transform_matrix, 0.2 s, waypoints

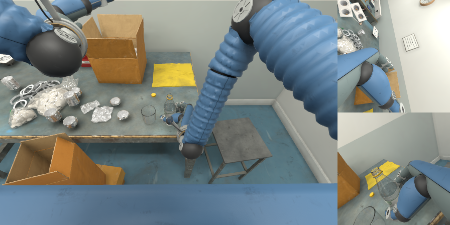R 626 -8 87, 59 59 -54, 71 -71 0, 66, tips 27 28 198, 37 120 200, 7 120 199, -22 121 194. L 664 258 569, 95 -30 5, -30 -91 29, 154, tips 26 17 196, 37 -167 199, 7 -168 200, -22 -169 194. Camera 97 2 712, 65 -1 -76, -1 -100 0
right matrix: 0.382 0.707 0.595 0.626 0.383 -0.707 0.595 -0.008 0.841 0.000 -0.541 0.087; gripper: 0.066; thumb: 0.027 0.028 0.198; index: 0.037 0.120 0.200; middle: 0.007 0.120 0.199; ring: -0.022 0.121 0.194
left matrix: 0.043 -0.304 0.952 0.664 0.287 -0.909 -0.303 0.258 0.957 0.286 0.048 0.569; gripper: 0.154; thumb: 0.026 0.017 0.196; index: 0.037 -0.167 0.199; middle: 0.007 -0.168 0.200; ring: -0.022 -0.169 0.194

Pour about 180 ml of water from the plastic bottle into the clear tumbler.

right matrix: 0.383 0.707 0.594 0.626 0.383 -0.707 0.595 -0.008 0.841 0.000 -0.541 0.087; gripper: 0.058; thumb: 0.027 0.032 0.198; index: 0.037 0.115 0.200; middle: 0.007 0.115 0.199; ring: -0.022 0.116 0.194
left matrix: 0.042 -0.304 0.952 0.664 0.286 -0.909 -0.303 0.258 0.957 0.285 0.049 0.569
